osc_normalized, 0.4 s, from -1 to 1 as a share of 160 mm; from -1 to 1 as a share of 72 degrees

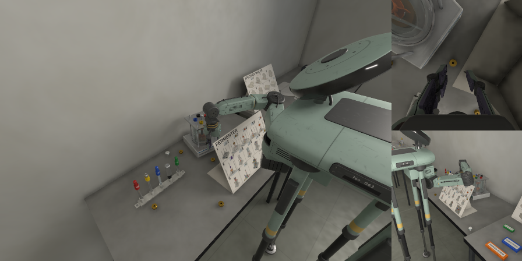R 571 14 125, -7 -5 -100, -88 -47 9, 42. Base. Camera 31 601 862, 61 -51 -61, -67 -74 -4

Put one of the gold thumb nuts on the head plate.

[-0.004, 0.012, -0.074, -0.001, 0.002, 0.019, 0.30, 0.000, 0.000, 0.000]
